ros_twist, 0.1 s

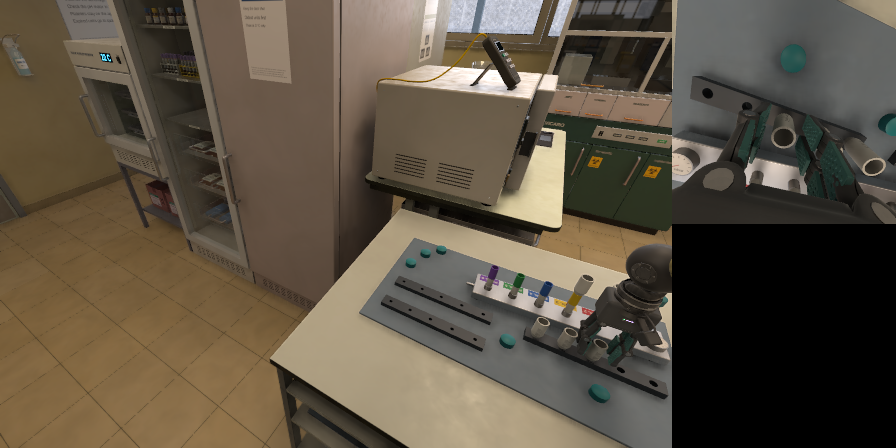R 628 -506 63, 0 0 -100, 38 93 0, 44. Base. Camera 138 10 671, 82 11 -56, 13 -99 0

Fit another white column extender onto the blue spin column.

twist: {linear: {x: 0.000, y: 0.004, z: 0.003}, angular: {x: 0.00, y: 0.00, z: 0.00}}
gripper: {position: 0.013}
cmd_vel: {linear: {x: 0.000, y: 0.000}, angular: {z: 0.00}}
